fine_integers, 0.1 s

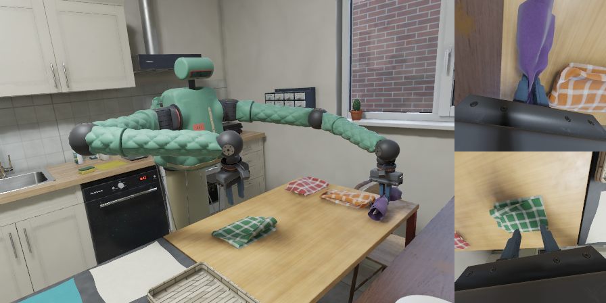R 762 -307 319, -16 17 -97, 0 -98 -17, 40. L 1013 281 191, 0 0 -100, -100 1 0, 11. Base. Camera 1498 -898 707, -77 60 -23, 63 78 -8
76167,-30731,31901,-29571,-250,2435,3956,101318,28067,19054,-22150,22272,1,1068,0,0,0

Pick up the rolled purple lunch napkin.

76295,-30740,33504,-29567,-250,2469,3956,101459,28075,20682,-22162,22275,7,809,0,1,0
